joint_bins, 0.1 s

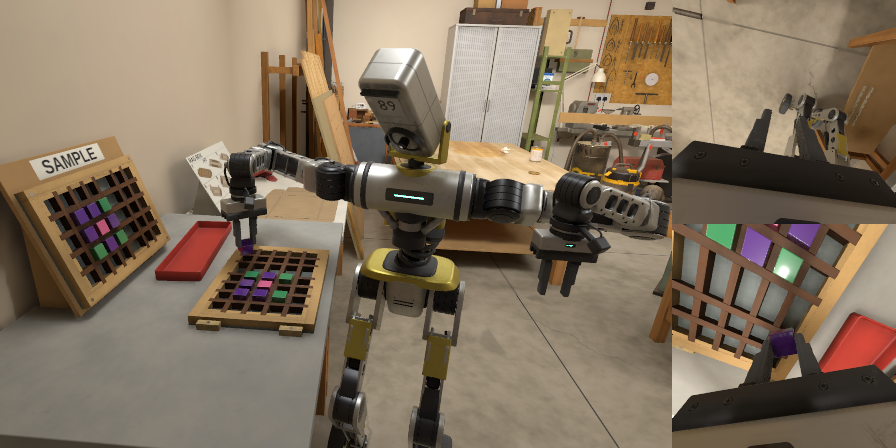R joints 85 122 -74 138 101 -96 -36, 188 -418 92, 0 1 -100, 80 -60 -1, 31. L joints 131 93 -106 139 -72 108 60, 250 330 132, 0 0 -100, 21 -98 0, 35. Torso joints 356. Base. Camera 1110 129 536, -89 -28 -35, -31 95 3

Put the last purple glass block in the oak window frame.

127 109 129 128 133 133 120 1 128 128 128 128 128 128 128 81 128 128 128 128
